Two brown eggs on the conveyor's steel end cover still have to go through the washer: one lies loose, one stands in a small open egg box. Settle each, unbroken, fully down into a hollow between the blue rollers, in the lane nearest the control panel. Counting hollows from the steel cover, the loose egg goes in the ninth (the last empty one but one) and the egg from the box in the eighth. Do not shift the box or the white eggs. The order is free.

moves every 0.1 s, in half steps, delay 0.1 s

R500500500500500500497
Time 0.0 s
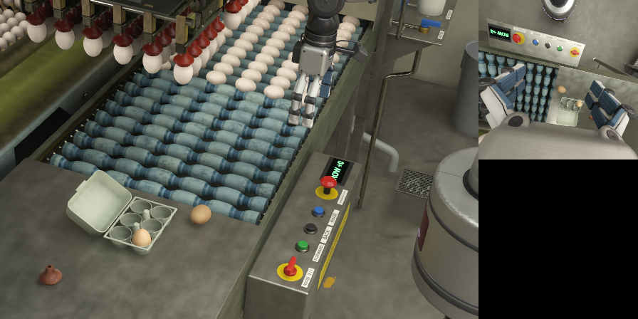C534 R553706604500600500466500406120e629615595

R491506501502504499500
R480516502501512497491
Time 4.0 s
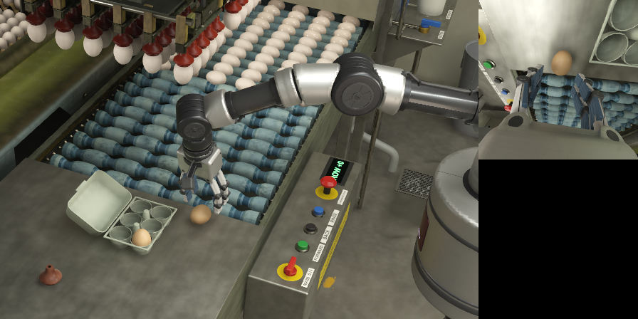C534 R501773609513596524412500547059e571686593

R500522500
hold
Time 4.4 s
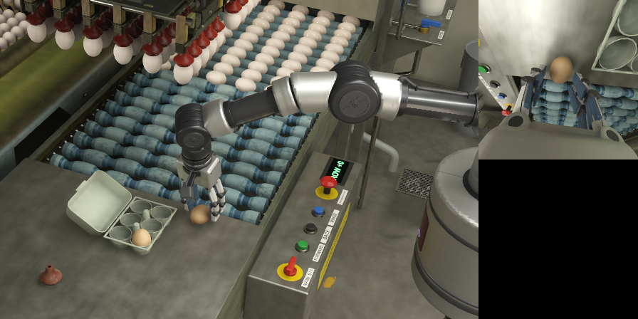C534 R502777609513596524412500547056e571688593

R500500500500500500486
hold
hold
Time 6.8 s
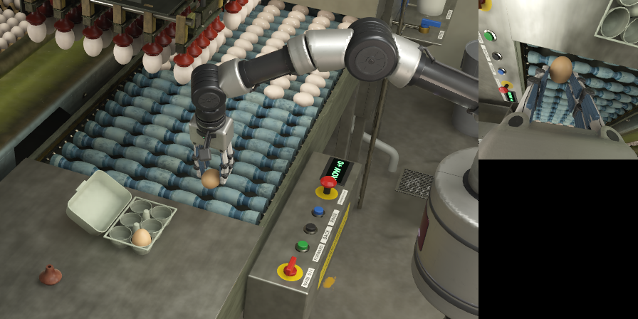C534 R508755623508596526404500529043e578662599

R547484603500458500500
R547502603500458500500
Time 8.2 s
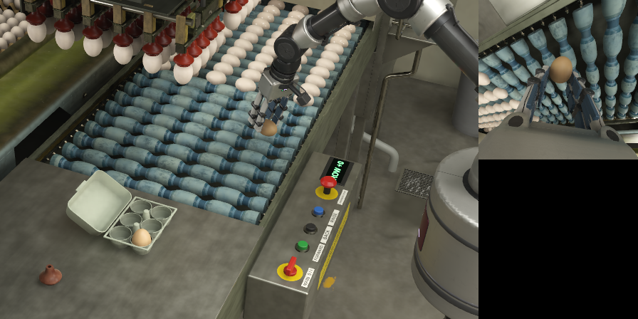C534 R539767692482596521422499437043e600652639

R547524603502458499500
R546526601502458499500
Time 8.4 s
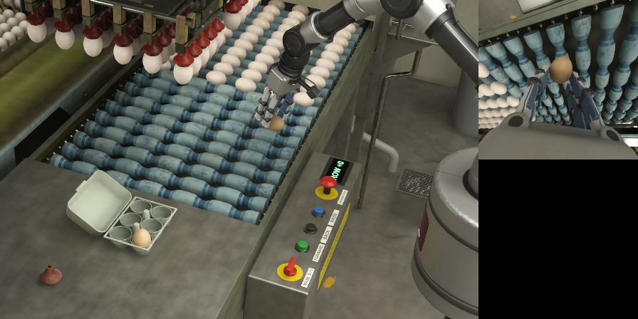C534 R544769702480596519432500427043e603656646

R546526601500458500500
R546528601500458500500
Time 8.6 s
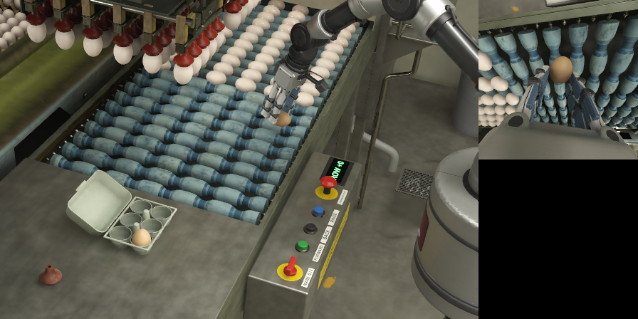C534 R548772712478596515443500418043e606661653

R544536595500460500500
R540544583503464501500
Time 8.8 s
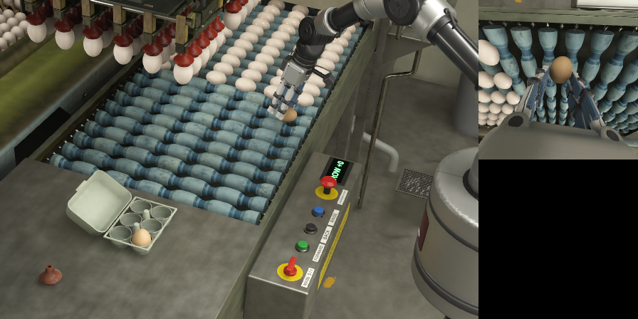C534 R552775722476596512454499411043e609668659

R528546560503474501500
R518538538503484501500
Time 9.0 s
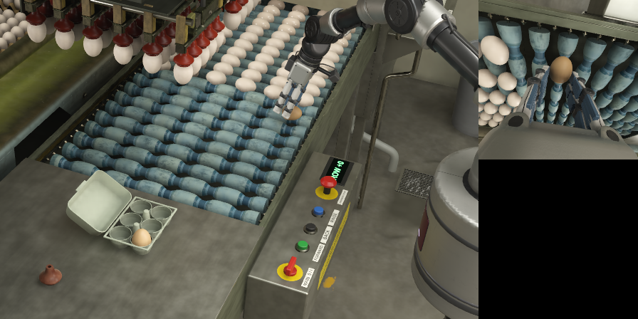C534 R556780728474596510463500407043e611675663

R507522517
hold
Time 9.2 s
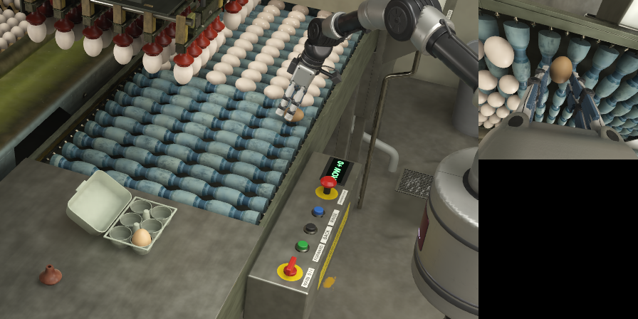C534 R557782730474596509466500406043e612679665

hold
hold
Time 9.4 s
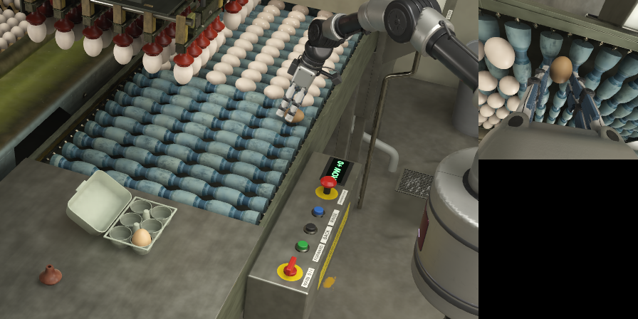C534 R557782731474596510466500406043e612679665

hold
hold
R500500500
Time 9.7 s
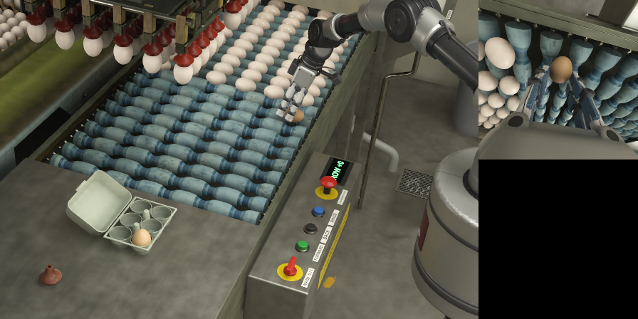C534 R557782730474596510466500406043e612679665

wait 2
R500512500
R500520500
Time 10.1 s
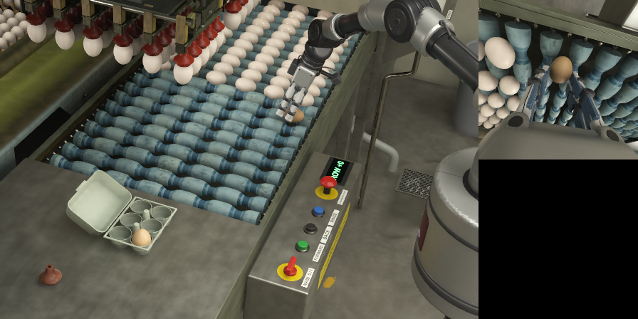C534 R557783731474596510466500406043e612679665

R499524498
R498514501
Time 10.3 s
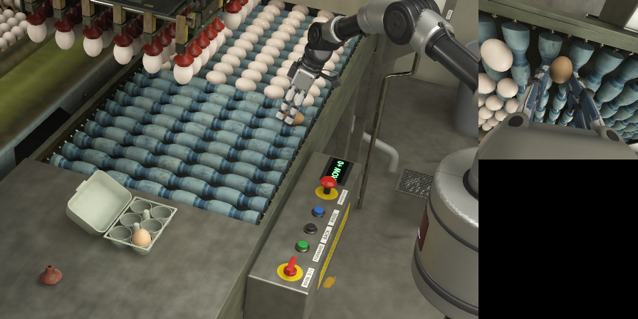C534 R557785730474596510466500406043e611681665

R500508500
hold
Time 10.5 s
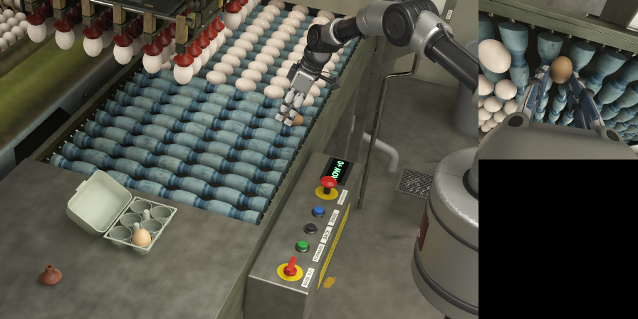C534 R557786730474596510466500406043e611682665

hold
hold
R500500500500500500509
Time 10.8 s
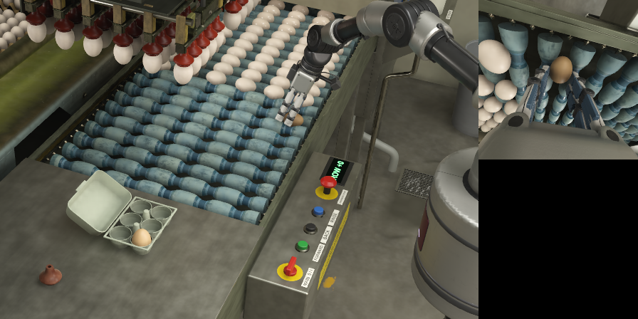C534 R557786730474596510466500406043e611682665

hold
hold
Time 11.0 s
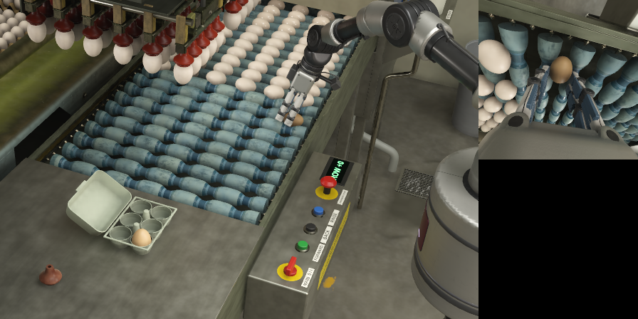C534 R557786730474596510466500406046e611682665

hold
hold
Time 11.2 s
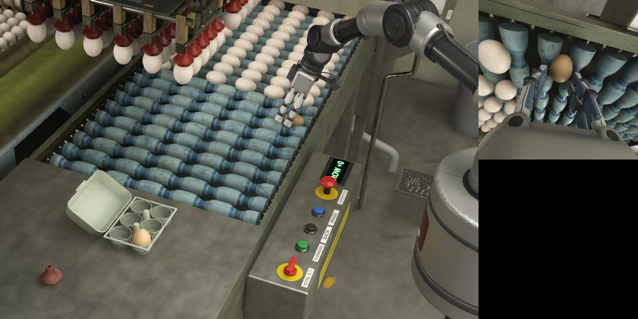C534 R557786730474596510466500406052e611682665

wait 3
R500478500
R498452497
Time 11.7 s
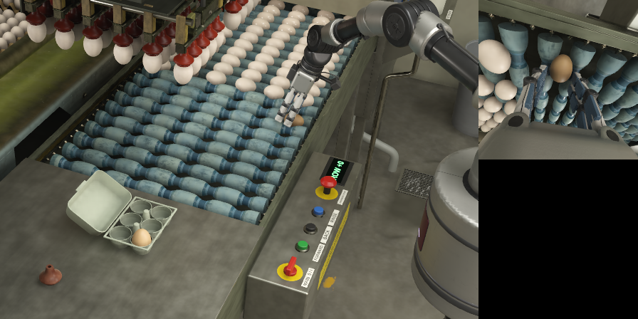C534 R557786730474596510466500406052e611681665

R490428478
R479426452498500501500
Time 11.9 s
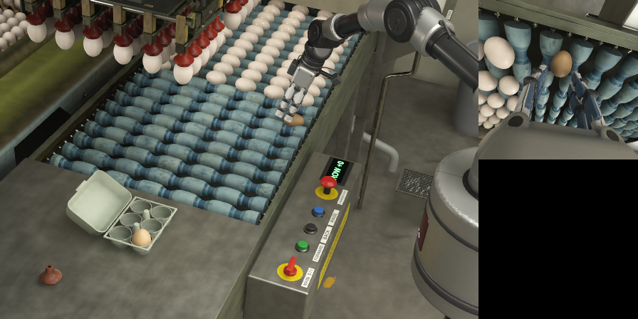C534 R556779729474596510466500406052e612676664

R464440424498500504500
R454458402499500505500
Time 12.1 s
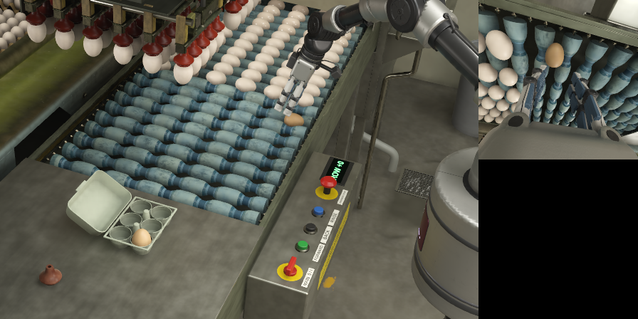C534 R553772723473596510466500406052e611667660

R448472389499500505500
R447474387500500507503
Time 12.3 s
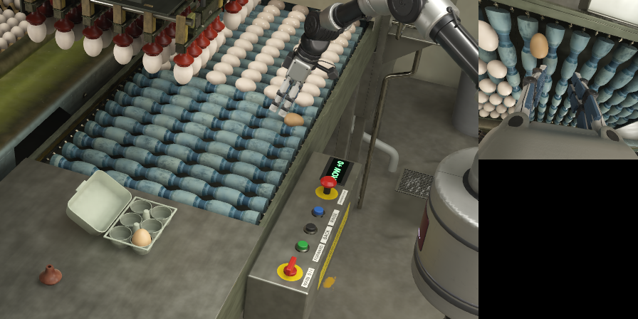C534 R548770712471595510466499406052e608660654

R449474391501500509500
R451474390502502508500
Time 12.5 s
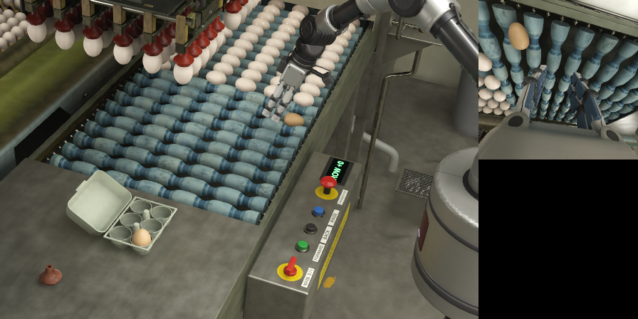C534 R543767701468594510466498406055e607654649

R448472389503502510500
R447472387506502510500
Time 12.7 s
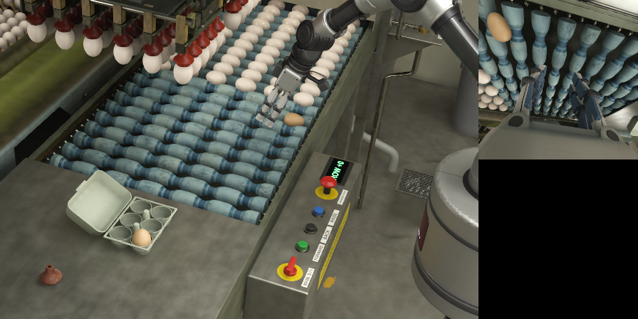C534 R538764691465593512465499406055e605649642

R448472389507500512500
R448472389507500512500
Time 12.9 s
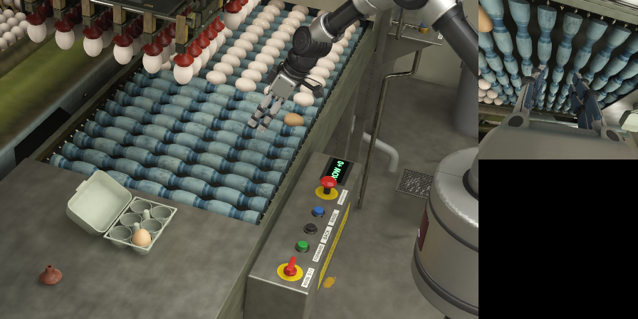C534 R533762680462591514464500407055e603644635

R448472389508500514500
R448474389508500514503
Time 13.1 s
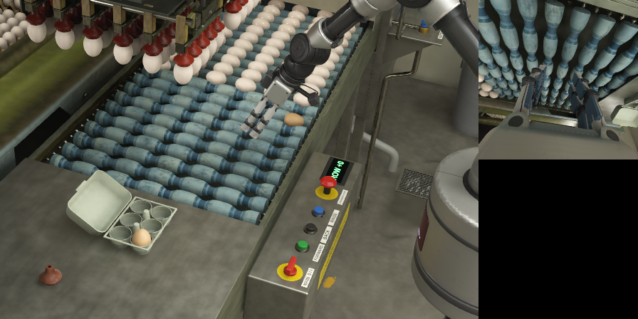C534 R528759669458589517464501407055e602641628

R449474391509498516500
R445474391509498516500
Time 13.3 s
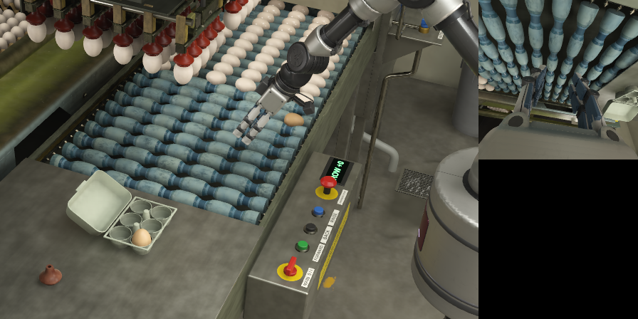C534 R524757659454586520464502407058e601638622

R444476389510498517500
R441478388510498517500
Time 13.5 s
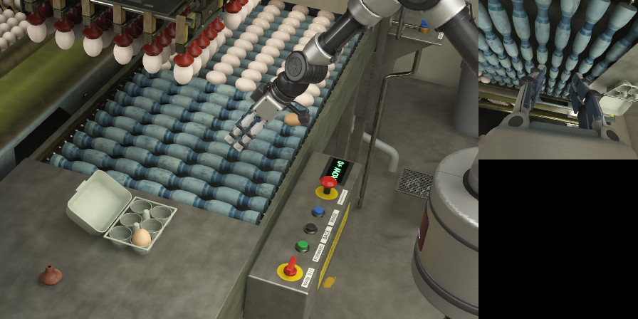C534 R519754648449583523464503407058e599637615

R438480388509498520500
R438484390509498520500
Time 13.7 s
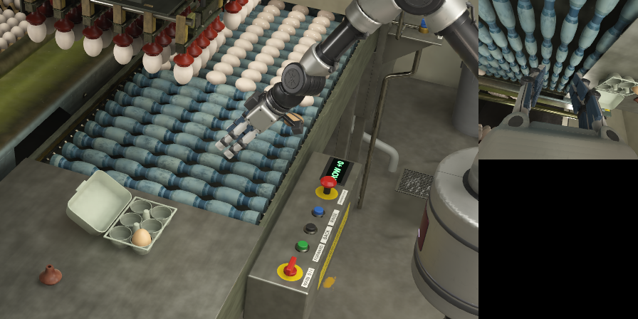C534 R513753637444579525465505407058e597637608

R435488390508496521500
R436492391508496521500
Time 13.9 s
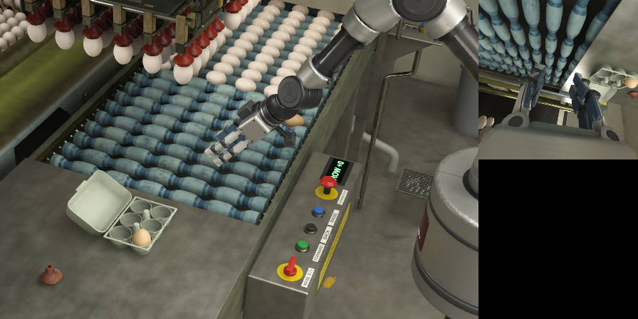C534 R507751627438574527465505407058e595638602

R433494391506496522500
R434496392506498522500
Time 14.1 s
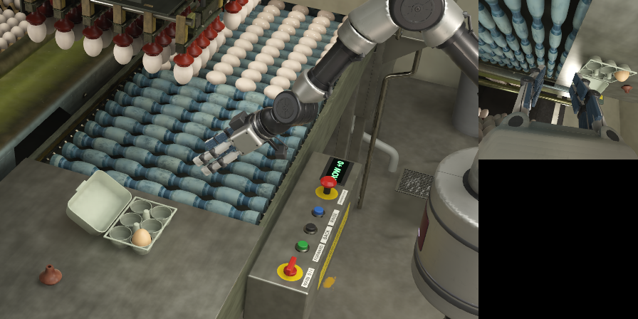C534 R501751616433569528466505406058e592640595

R434498392505498525500
R435500394505498525500
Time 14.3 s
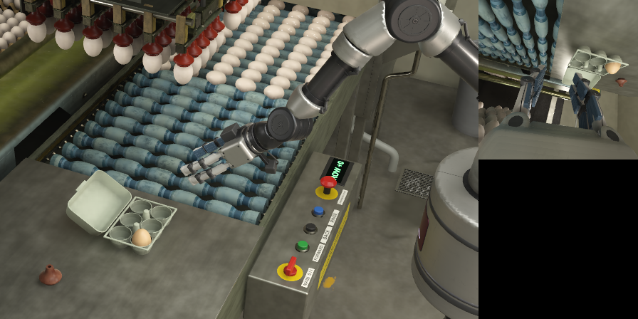C534 R494751606428563529465504406058e589644589

R435506394505498525500
R434516395503498524500
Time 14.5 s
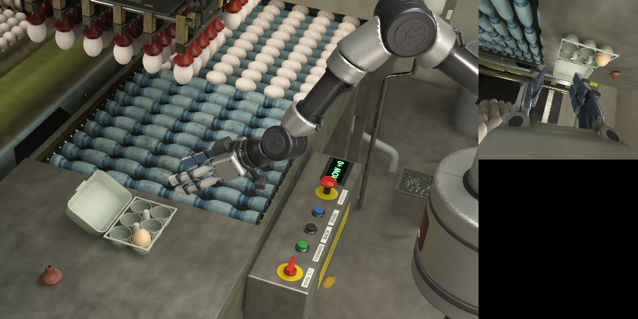C534 R488751596423556530466503406058e586649582

R439536401502498520500
R446552413502498515500
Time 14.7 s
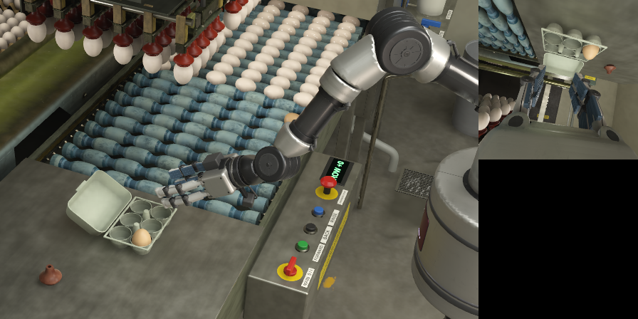C534 R482753586419550530466501406058e583656576

R461552435501500509500
R473540458
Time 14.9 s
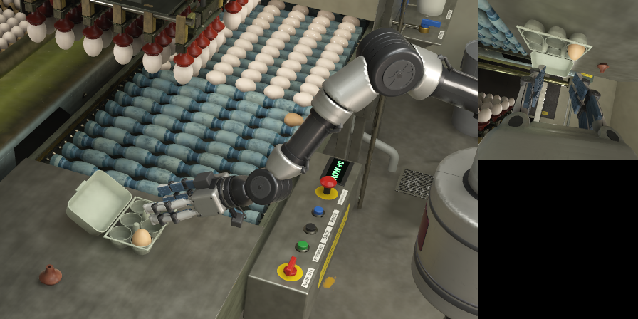C534 R478759578417547531465501406058e580664571

R486520480
hold
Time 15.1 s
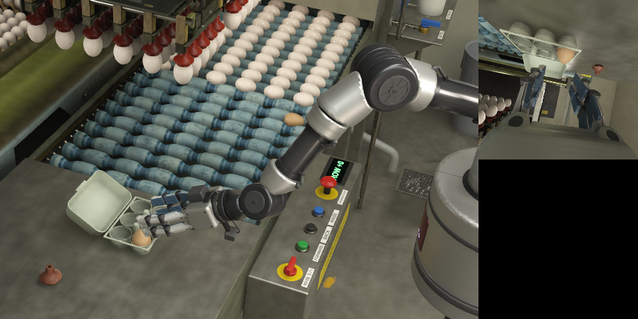C534 R476762576417547531465500406058e579667570

hold
R500500500
R500500500
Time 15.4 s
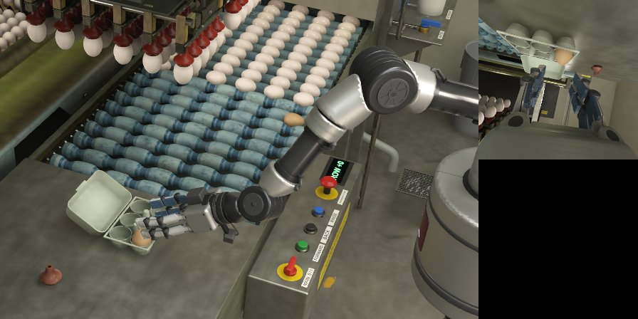C534 R476762576417547530466500406058e579667570

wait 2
R490510503500500500497
R481522504500500500492
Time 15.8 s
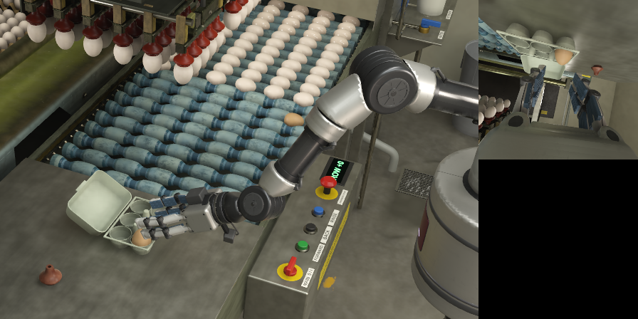C534 R476762576417547530466500406056e578668570

R475536508
R475536508500498500496
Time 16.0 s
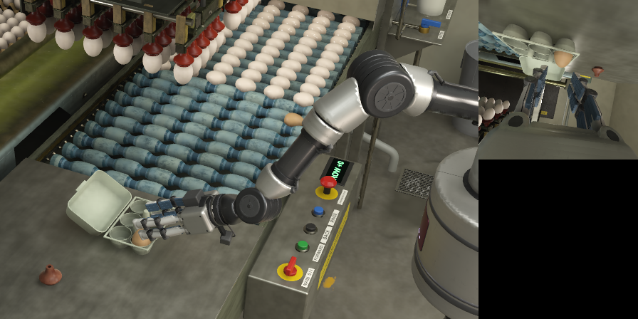C534 R473765576417547530466500406050e577672570

R482532506
R490522503
